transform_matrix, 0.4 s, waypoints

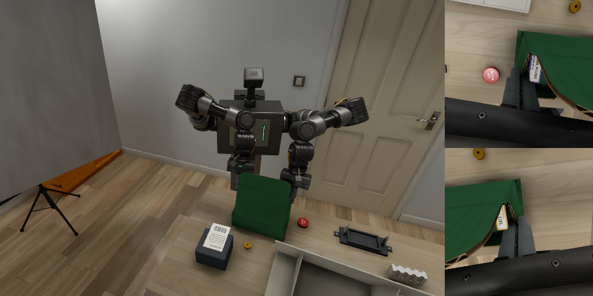R 490 -50 177, 23 -7 -97, -19 -98 2, 2. L 555 161 175, 23 -7 -97, -41 -91 -3, 2. Base. Camera 1244 -62 871, -83 -6 -55, -7 100 -1
right matrix: 0.956 -0.186 0.226 0.490 -0.176 -0.982 -0.066 -0.050 0.234 0.023 -0.972 0.177; gripper: 0.002
left matrix: 0.882 -0.411 0.231 0.555 -0.406 -0.911 -0.071 0.161 0.239 -0.031 -0.970 0.175; gripper: 0.002
base: 0.000 0.000 0.000

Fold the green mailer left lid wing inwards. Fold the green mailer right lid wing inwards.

right matrix: 0.864 -0.325 0.385 0.474 -0.306 -0.945 -0.111 -0.036 0.400 -0.022 -0.916 0.162; gripper: 0.000
left matrix: 0.883 -0.270 0.385 0.536 -0.240 -0.963 -0.124 0.159 0.404 0.018 -0.915 0.160; gripper: 0.000
